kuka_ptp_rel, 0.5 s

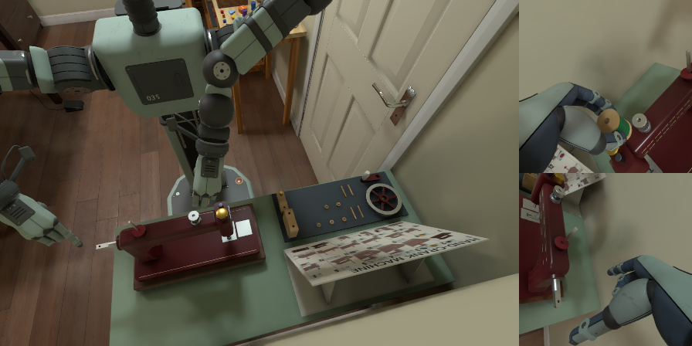R joints 146 63 48 116 50 -18 -72, 464 -242 311, -1 0 -100, 75 66 0, 61, tips 13 -10 103, 13 90 104, 5 37 62, -8 34 55. L joints 144 29 53 126 41 2 1, 455 49 317, -4 -25 -97, -98 18 -1, 24, tips 12 -19 104, 20 -55 105, 6 -56 106, -8 -35 47. Torso joints 781. Base. Camera 750 114 849, -52 12 -85, 24 97 0

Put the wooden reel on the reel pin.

R: PTP_REL {A1 0.08, A2 -0.03, A3 0.04, A4 0.05, A5 0.06, A6 -0.03, A7 0.08}
L: PTP_REL {A1 -2.85, A2 -20.44, A3 7.37, A4 -14.02, A5 1.72, A6 -3.46, A7 11.11}
L: GRIP(8.8)
L: SET_thumb({thumb_x 1.0, thumb_y -0.5, thumb_z -0.3})
L: SET_middle({middle_x -0.4, middle_y 1.0, middle_z -0.4})
L: SET_ring({ring_x 0.0, ring_y -1.4, ring_z -0.7})
